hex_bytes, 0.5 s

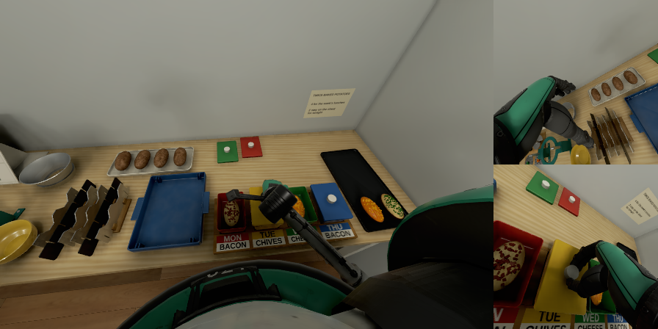R 68 511 253, 1 100 -3, 16 3 99, 21, tips 16 31 124, 23 69 125, 6 66 125, -10 43 56, -22 42 51. L -482 125 271, 0 100 -1, 21 -1 -98, 96, tips 15 12 123, 21 -106 124, 4 -106 125, -13 -107 122, -28 -104 102. Base. Head -12 50. Camera 609, 0 77 63, 100 0 0

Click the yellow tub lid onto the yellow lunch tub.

7E57FB8627C7804756EFD800800800800800800800800800800800800800800800800800800800800800000800800800800800800800800800800800800800800800800800800800800
